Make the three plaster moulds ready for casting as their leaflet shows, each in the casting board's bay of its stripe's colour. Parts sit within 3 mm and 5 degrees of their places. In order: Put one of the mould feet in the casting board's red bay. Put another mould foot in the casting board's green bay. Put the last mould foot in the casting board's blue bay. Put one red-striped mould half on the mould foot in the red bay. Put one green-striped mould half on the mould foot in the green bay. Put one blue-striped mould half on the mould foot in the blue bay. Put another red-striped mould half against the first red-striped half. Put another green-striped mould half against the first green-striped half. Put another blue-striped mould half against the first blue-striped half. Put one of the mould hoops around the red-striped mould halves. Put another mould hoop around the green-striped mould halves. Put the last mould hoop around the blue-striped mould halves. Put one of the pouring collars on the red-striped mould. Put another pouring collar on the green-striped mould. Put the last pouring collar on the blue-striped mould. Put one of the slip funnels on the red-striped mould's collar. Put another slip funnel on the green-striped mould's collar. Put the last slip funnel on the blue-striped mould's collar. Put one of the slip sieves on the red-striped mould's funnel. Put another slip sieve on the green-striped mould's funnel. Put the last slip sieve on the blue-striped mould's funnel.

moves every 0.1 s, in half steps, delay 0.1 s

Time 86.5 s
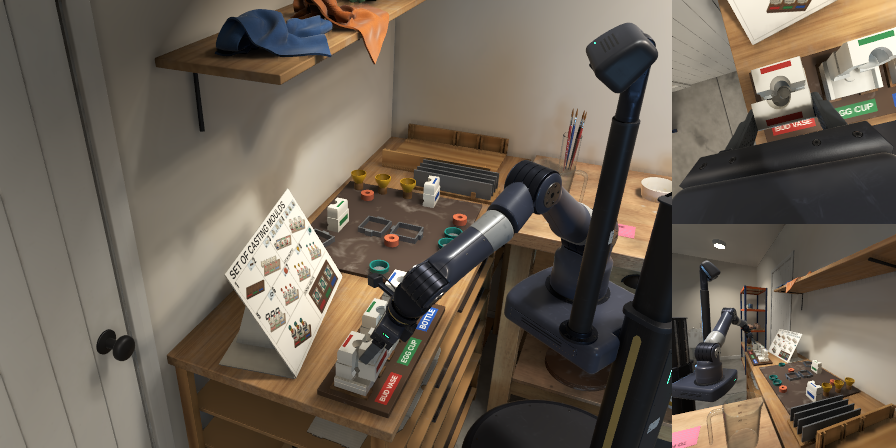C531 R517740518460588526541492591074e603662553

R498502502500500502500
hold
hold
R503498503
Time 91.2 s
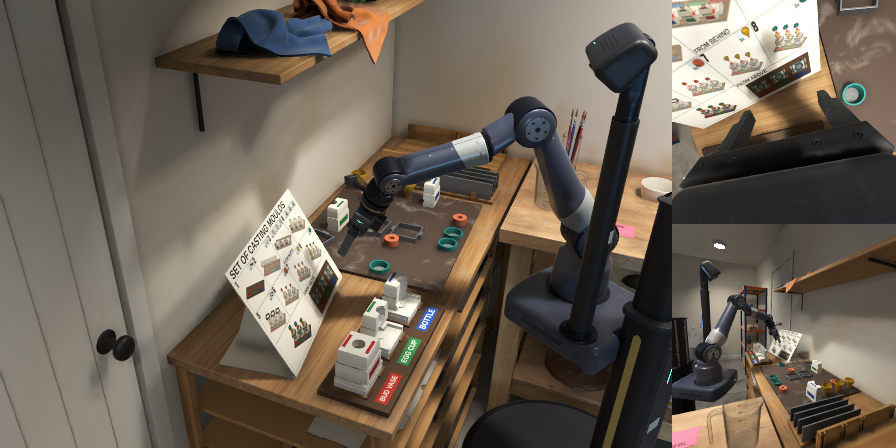C531 R507723603462591518542500591092e608641598

R491512629499502496500
R491514629499502496500
R492514624
R492514626500500498500
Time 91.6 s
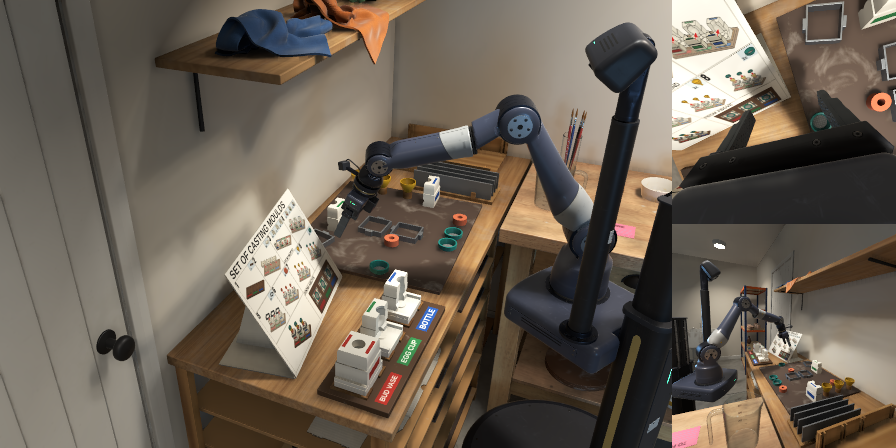C531 R505726631465592517542500591092e603645609

R493514628498500498500
R492514624500500498500
R492514626500502498500
R492516624500502498500
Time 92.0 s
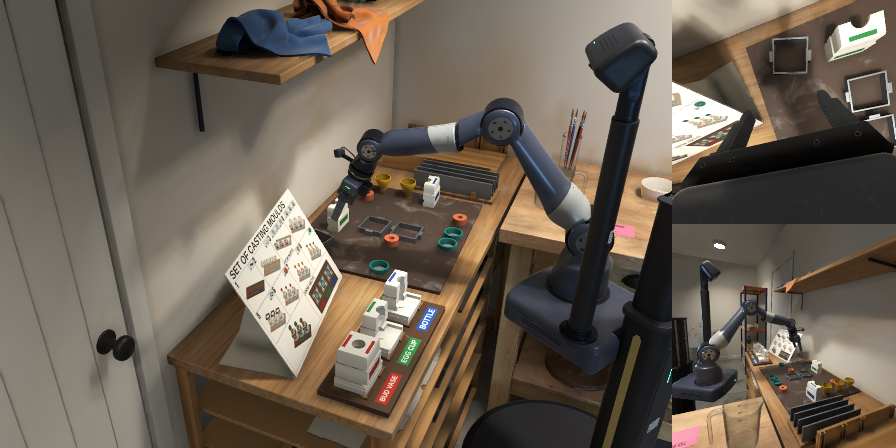C531 R503729658467593515542500591092e598653623

R492520624500500498500
R492520616500500498500
R495522601
R497522582
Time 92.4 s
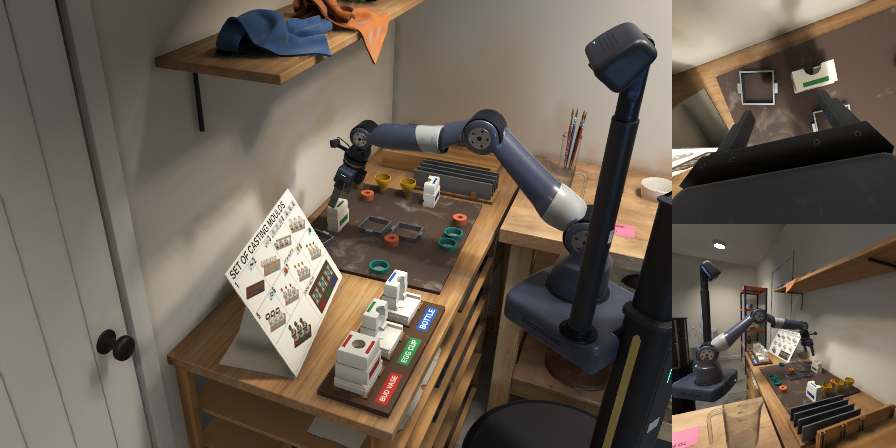C531 R501734684469594514542500591092e591667637

R498520556
R499518535500500500500
R501508514
R501500506
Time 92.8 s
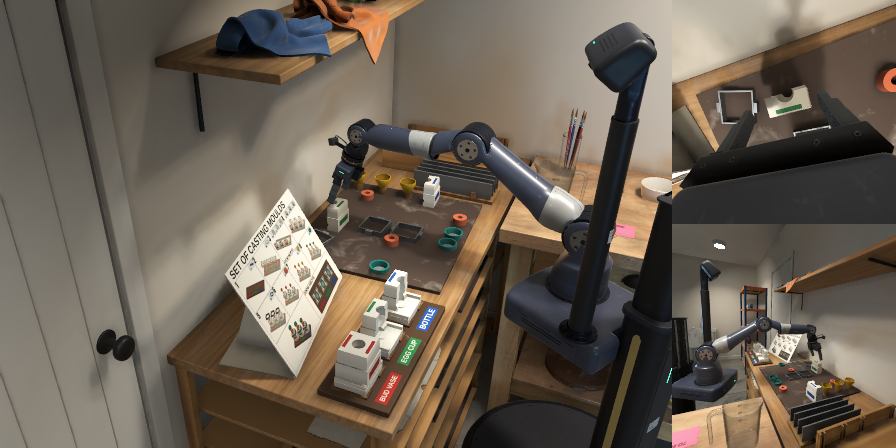C531 R500739695469594514542501591092e589675642

hold
hold
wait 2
R503498497
hold
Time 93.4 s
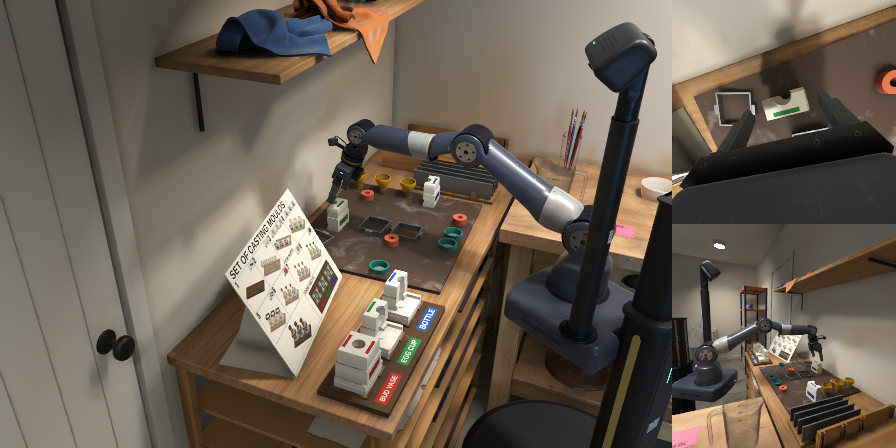C531 R500739696469594514542500591092e589675642

R503496497
hold
hold
hold
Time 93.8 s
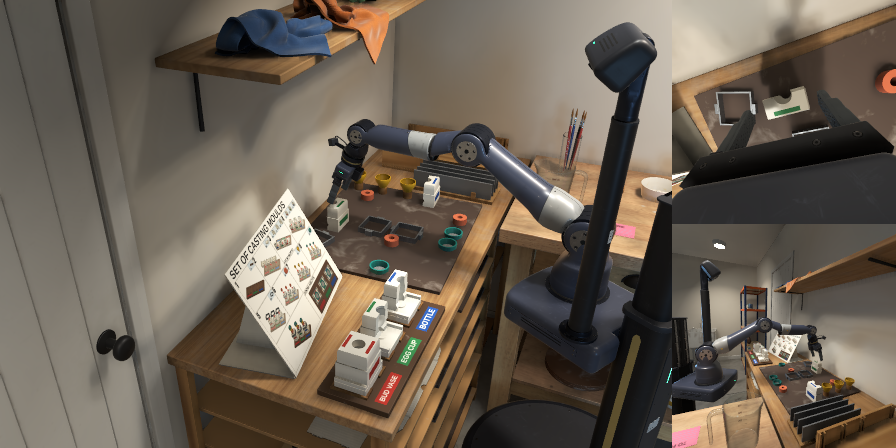C531 R500738695469594514542500591092e589675642

R502512500
R500524498
R500532498
R502534500
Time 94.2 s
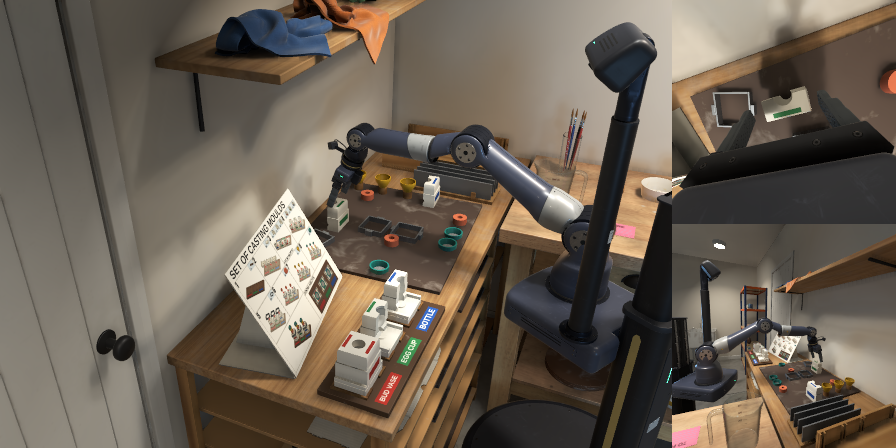C531 R499743695469594514542500591092e588676642

R504536499
R504534499
R502524500
R502512500
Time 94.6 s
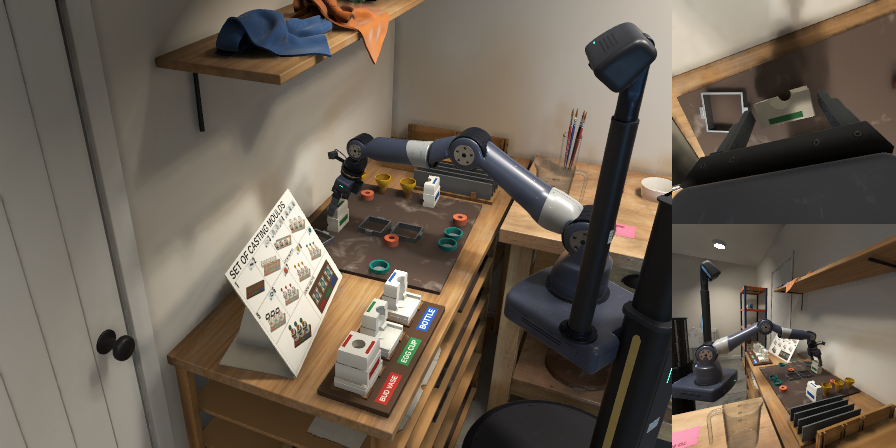C531 R499751695469594514542500591092e588678643

hold
R504500499
hold
hold
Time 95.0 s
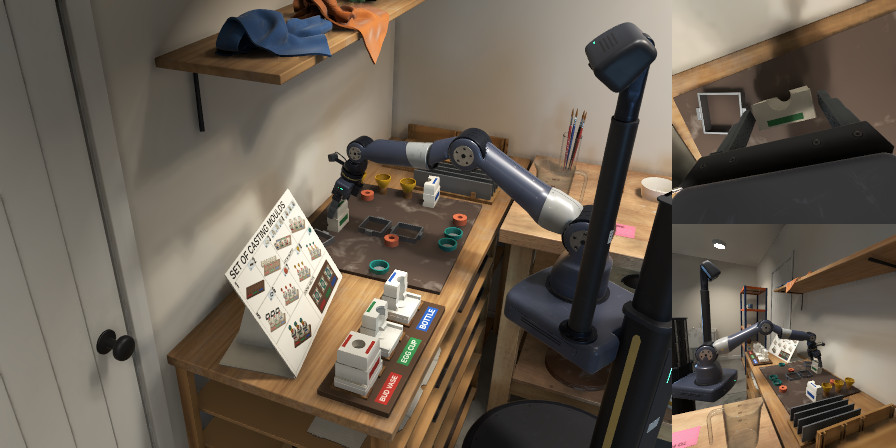C531 R499751695469594514542500591092e588678643

R502496500500500500460
R502496500500500500460
R502498500500500500460
R504498499500500500460
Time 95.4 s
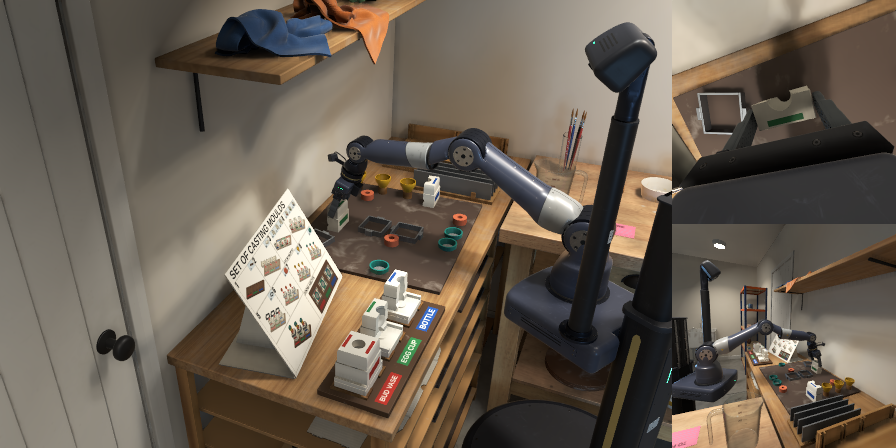C531 R499751695469594514542500591074e588678643

R504498499500500500490
R504498499500500500490
R502498500500500500490
hold
hold
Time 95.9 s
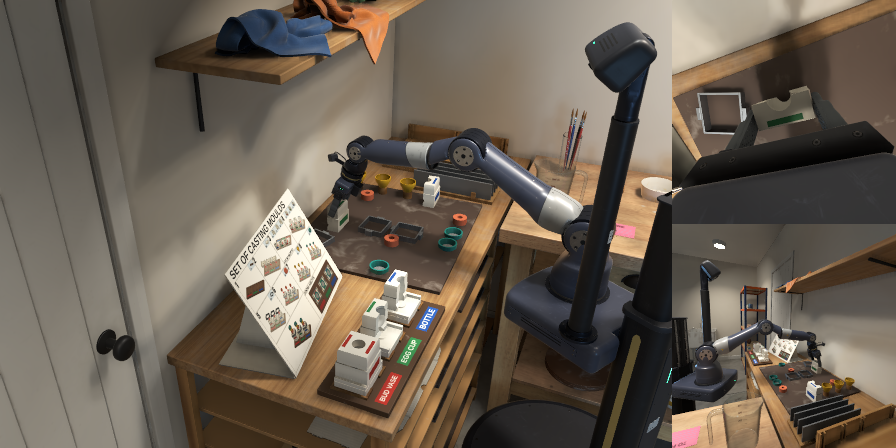C531 R499751695469594514542500591074e588678643

hold
hold
R503480497
R506460489
R509438467
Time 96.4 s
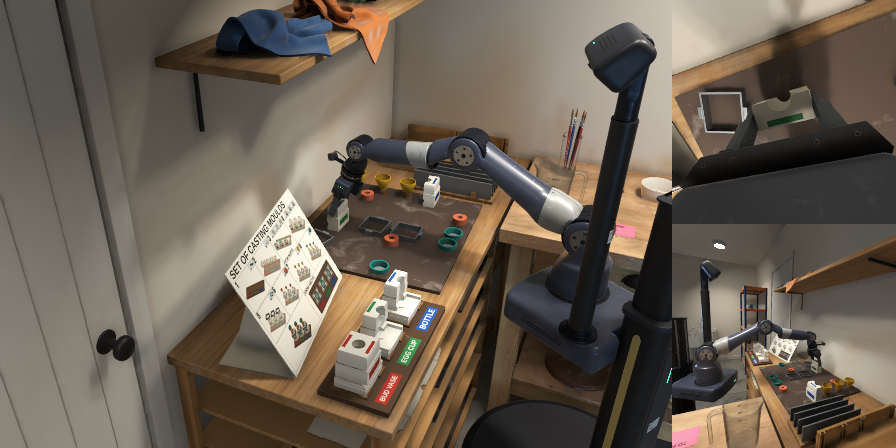C531 R500748694469594514542500591074e588676642

R516428441502500500500
R521430416
R525438396
R527452388
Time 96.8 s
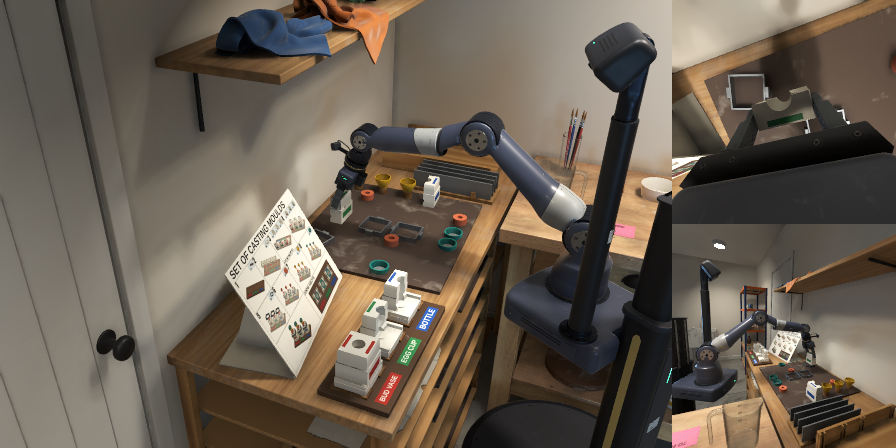C531 R503734677469594515543499591074e595659631

R528462384502500500500
R527470380
R527474380
R530478381
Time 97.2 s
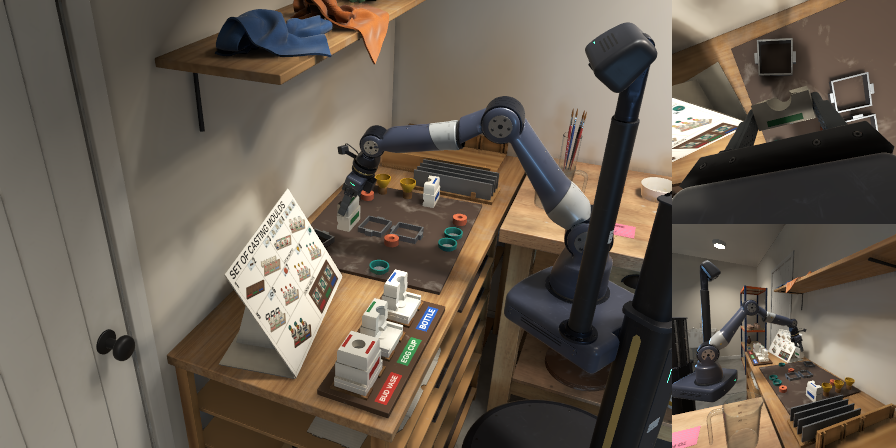C531 R509728652470594517543498590074e603646617

R529480379502498498500
R529482377
R529484379
R528482382500500500500
